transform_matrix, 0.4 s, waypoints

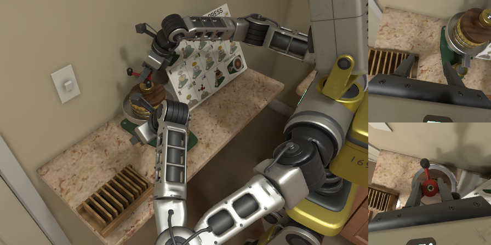R 597 65 229, 49 17 -85, 33 -94 0, 38. L 460 241 185, 60 -13 -79, -21 -98 0, 70. Base. Camera 35 668 827, 39 -58 -71, -83 -55 -1
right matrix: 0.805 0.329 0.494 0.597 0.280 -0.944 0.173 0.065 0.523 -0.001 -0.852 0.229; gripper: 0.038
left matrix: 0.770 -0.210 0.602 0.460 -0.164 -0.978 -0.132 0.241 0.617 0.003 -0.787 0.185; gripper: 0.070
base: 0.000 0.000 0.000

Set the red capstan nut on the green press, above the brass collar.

right matrix: 0.803 0.331 0.495 0.596 0.279 -0.944 0.177 0.065 0.526 -0.004 -0.850 0.227; gripper: 0.027
left matrix: 0.770 -0.210 0.603 0.460 -0.164 -0.978 -0.132 0.241 0.617 0.003 -0.787 0.185
